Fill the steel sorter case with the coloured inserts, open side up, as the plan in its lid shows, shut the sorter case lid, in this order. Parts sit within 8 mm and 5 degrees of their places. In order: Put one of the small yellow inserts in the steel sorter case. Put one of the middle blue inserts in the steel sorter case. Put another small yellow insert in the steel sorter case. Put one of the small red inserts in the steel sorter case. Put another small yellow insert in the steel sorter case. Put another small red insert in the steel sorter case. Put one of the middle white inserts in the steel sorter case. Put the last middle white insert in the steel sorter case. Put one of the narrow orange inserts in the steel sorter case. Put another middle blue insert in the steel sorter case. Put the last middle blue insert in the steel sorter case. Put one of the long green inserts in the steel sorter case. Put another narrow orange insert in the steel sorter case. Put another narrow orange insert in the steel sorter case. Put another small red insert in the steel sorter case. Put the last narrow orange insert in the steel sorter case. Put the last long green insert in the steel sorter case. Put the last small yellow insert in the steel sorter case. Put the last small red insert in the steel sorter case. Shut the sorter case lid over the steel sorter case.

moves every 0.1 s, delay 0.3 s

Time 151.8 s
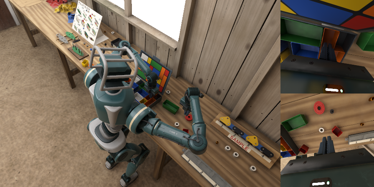C551 R581780433500600500568500427004e576734358 L528814497500600500567500426003e477734546

L500478498500499500500e497484499
L498468487500496500500
L497464472500492500500
L495474458500486501500
L494487448500481501500
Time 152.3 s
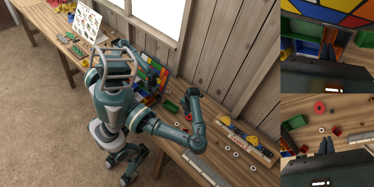C551 R581780433500600500568500427004e576734358 L528807496500600500569500427003e476730546

L494496444500479500500
L494501443500479500500e531491462
L493508445500480500500
L494514449500482500500
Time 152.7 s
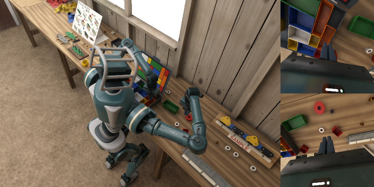C551 R581780433500600500568500427004e576734358 L526797476500600500583500445003e484723537

L497518466499488500500
L499519485499494500500
L499512496
L500504499500499499500
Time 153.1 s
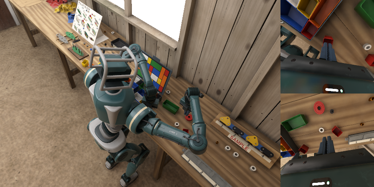C551 R581780433500600500568500427004e576733358 L523801452500600501595500470003e497721520

hold
hold
hold
hold
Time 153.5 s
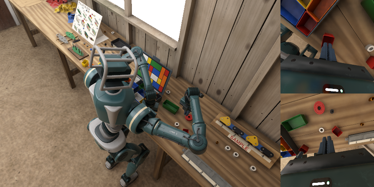C551 R581780433500600500568500427004e576733358 L523806450500600500597500474003e500723516

L500507500500501500500
L500514500
L500517500499501500500
L500516500
L500511501500500500500
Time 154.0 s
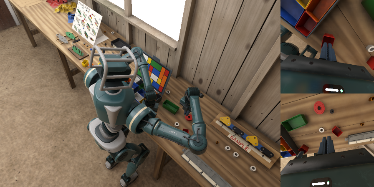C551 R581780433500600500568500427004e576733358 L523808450500600500596500473003e500724516

L500505500500500500514
L500502500
hold
hold
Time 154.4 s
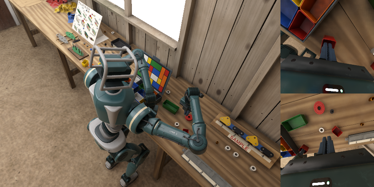C551 R581780433500600500568500427004e576733358 L523814451500600500596500473004e502728515

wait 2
L500489500
L501476501
L503462508500504500500
L506454518501509500500
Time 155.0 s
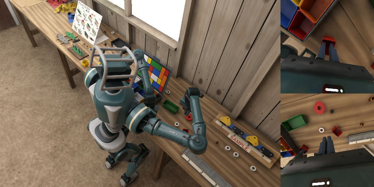C551 R581780433500600500568500427004e576733358 L523813451500600500596500472014e502728515

L512461533500514500500
L518475546500518501500
L521489554500520501500
L521497556500520500500e478507529
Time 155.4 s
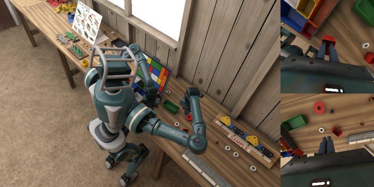C551 R581780433500600500568500427004e576733358 L525796456501600500593499463014e497721520

L521504556500519500500e480510525
L520510552500518500500e485512519
L514516536500512500500e492514512
L507517518501506499500
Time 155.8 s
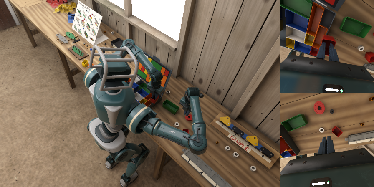C551 R581780433500600500568500427004e576733358 L534792480500600499579499438014e487722534

L503511506501503499500
hold
L500501500
hold
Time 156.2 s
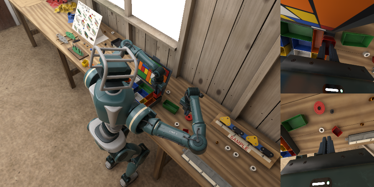C551 R581780433500600500568500427004e576734358 L539798494500600500568499427014e482728540

hold
L500504500
L501509500
L501511500
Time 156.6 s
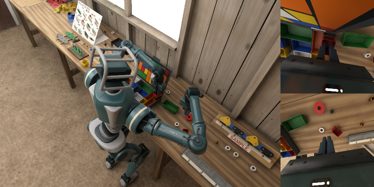C551 R581780433500600500568500427004e576734358 L539799494500600500568500426014e482728541

L501511499
L500507500
hold
L500500500
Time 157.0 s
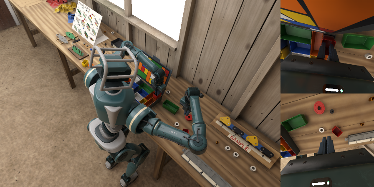C551 R581780433500600500568500427004e576734358 L539803494500600500568500426014e483730540

hold
L500501500
L500507500
L500515500
L500518500
L500516500
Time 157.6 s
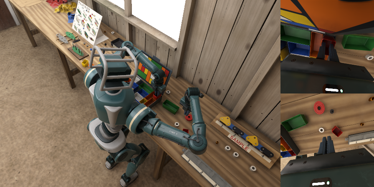C551 R581780433500600500568500427004e576734358 L539804494501600500568500426014e483731540

L500512500
L501508500
L500504500
hold
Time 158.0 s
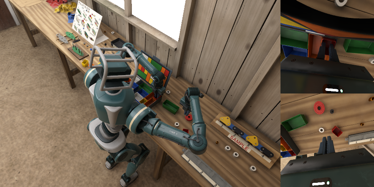C551 R581780433500600500568500427004e576734358 L539811494500600500568500426014e484735540

L500500500500500500493
hold
hold
hold
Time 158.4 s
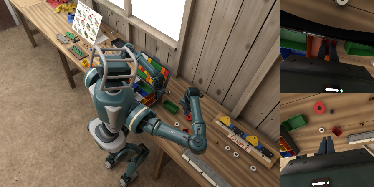C551 R581780433500600500568500427004e576734358 L539813494500600500568500426014e485736540

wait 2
L500487500
L497473502
L487461511
L474457522
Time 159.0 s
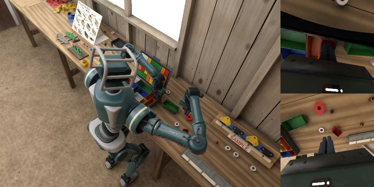C551 R581780433500600500568500427004e576734358 L539813494500600500568500426003e485736540

L462464533e454478525
L455475539e444484527
L452483542
L450488543
